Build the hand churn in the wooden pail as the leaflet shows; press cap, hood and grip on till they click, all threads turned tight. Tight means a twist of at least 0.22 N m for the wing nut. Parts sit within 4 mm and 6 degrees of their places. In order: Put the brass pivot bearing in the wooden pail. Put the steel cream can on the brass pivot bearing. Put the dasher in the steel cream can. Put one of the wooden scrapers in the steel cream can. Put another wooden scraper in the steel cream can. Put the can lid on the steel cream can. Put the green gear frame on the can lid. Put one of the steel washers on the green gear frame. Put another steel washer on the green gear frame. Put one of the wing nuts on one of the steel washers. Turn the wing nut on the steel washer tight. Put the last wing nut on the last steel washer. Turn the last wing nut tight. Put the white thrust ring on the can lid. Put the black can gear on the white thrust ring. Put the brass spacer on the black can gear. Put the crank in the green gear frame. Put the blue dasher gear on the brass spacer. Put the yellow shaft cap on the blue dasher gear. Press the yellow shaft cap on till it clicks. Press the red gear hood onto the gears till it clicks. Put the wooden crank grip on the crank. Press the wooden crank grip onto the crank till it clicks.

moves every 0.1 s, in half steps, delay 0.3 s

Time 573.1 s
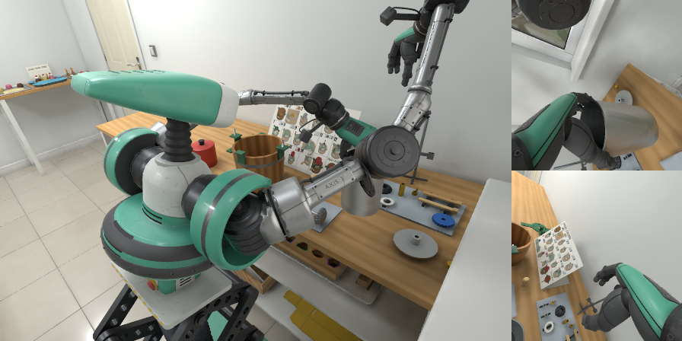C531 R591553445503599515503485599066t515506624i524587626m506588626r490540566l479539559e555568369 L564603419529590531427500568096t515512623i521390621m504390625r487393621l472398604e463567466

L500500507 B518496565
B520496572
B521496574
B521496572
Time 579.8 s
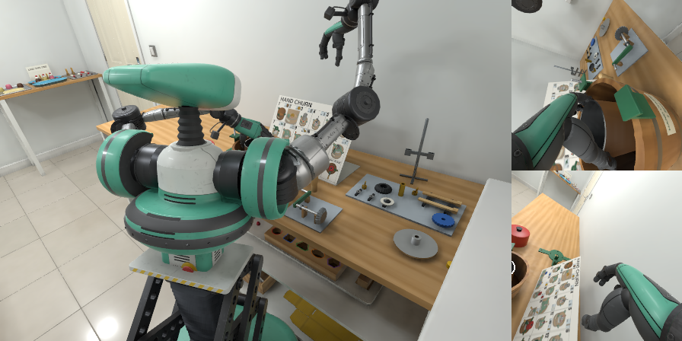C531 R560552516497599515462485591066t515506624i524587626m506588626r490540566l479539559e560568432 L489626502517589542407500537096t516513622i521389621m504389625r487392622l472398603e376586493

Lt500505497i500490493m500493494r500493495l500491494
Lt500512492i500485490m500490492r500488492l501490492
Lt500512491i500488492m500493494r500491494
Lt498505496i500495497m500498498l500495496
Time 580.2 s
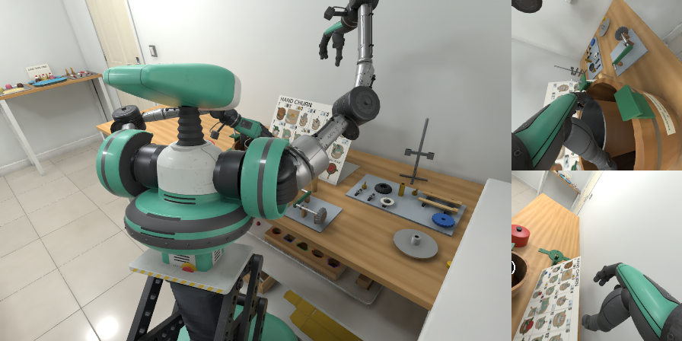C531 R560553516497599515462485591066t515506624i524587626m506588626r490540566l479539559e560568432 L489626502516589542407499537096t515518621i521387619m504387623r487390620l472395602e376586493

L499498498t500499500i500501501l499496496
Lt500497502i500503503l499496496
Li500504503
Li500504503
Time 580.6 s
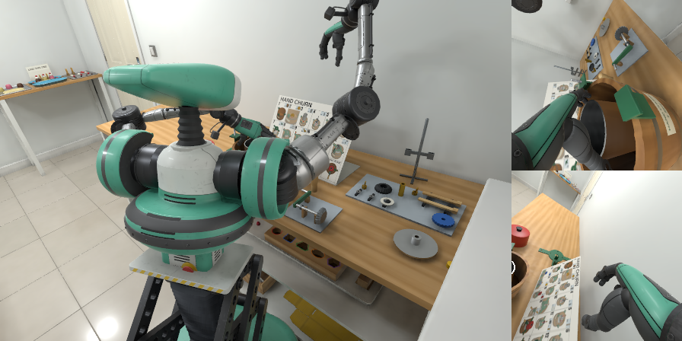C531 R561553516497599515462485591066t515506624i524587626m506588626r490540566l479539559e560568432 L489627502516589542407500537096t515529613i521374610m504379616r487380613l473388596e376586493

R511504495500502500500t500506500i500495500m500494500 L500488500i500504503
R530512488500508500500t500511500i500489500m500489500 L500470500
R560522479497518499500t500512500i500489500m500488500 L500448500
R585532470497530499500t500511500i500489500m500489500 L498432501
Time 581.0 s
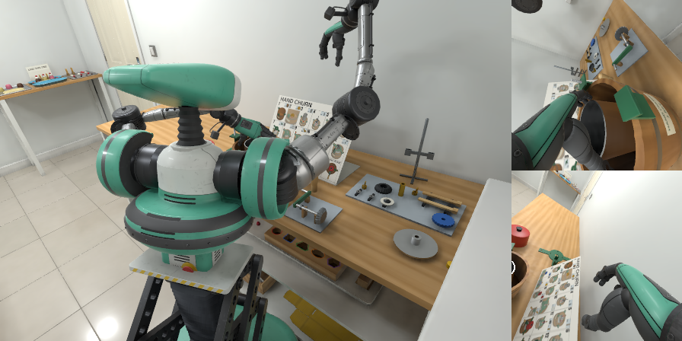C531 R561553516497599515462485591066t515506624i524587626m506587626r490540566l479539559e560568432 L489626501516589542407500537096t515526615i521379614m504380617r487380613l473386595e376586493

R605540464496540500500t501513498i499493499m500493498r500500499l500501499 L487430517
R615544461496548500500t500499500i500498500m500498500r500500501l500501500 L467438542
R616544462494556502500t499500500i500499500m500499500 L448454568e463496486
R613544462493560500500t501516496i499490498m500490497r500500499l501500499 L434472587e459502483
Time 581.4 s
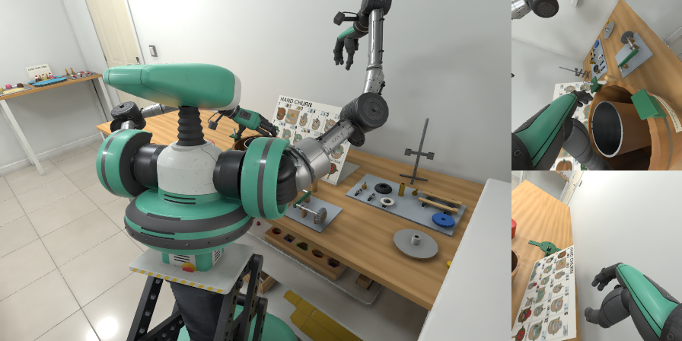C531 R574558512499599514476486596038t515520624i524573626m506573626r490540566l479539559e564572428 L489616502517589542407500537096t515526615i521381616m504380617r487380613l473386595e376583493

R610546464493560500500t500501500i500499500m500499500r499500500l500500501 L428488595
R610546464494562502500r499500500 L427498598
R610550464495562503500t499491502r500500501l500500501e513506473 L427506598
R611552463495560503500e508506479 L427512598
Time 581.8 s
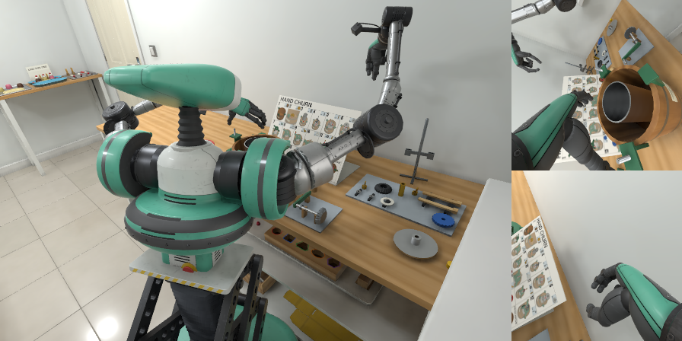C531 R595566505503599510510490599029t515525624i523569625m506569625r490540566l479539559e571577419 L480608514517589542407500537096t515526615i521381616m504380617r487380613l473386595e370582491

R611558463495558503500i500501500m500501500 L431516593
R610566464495556503500 L437518587
R600570468497550502500 L449516573
R588576471497540502500 L464510551
